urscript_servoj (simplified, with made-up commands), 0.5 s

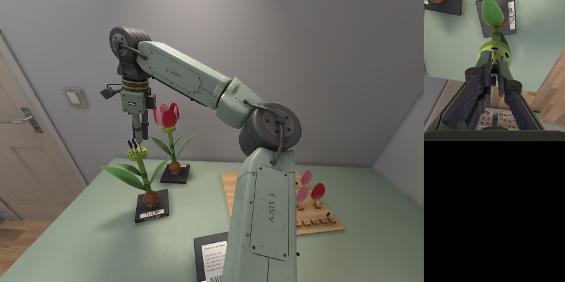R joints 9 118 -70 81 -60 102 -27, 608 344 346, -2 17 -99, -94 -34 -4, 7. Torso joints 618. Base. Head 14 31. Camera 243 21 591, 83 21 -52, 24 -97 0
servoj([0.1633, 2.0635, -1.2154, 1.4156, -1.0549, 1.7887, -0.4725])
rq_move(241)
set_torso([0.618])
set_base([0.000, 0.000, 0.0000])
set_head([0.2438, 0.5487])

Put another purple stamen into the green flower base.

servoj([0.1670, 2.0593, -1.2170, 1.4244, -1.0570, 1.7838, -0.4704])
rq_move(223)
set_head([0.2416, 0.5493])
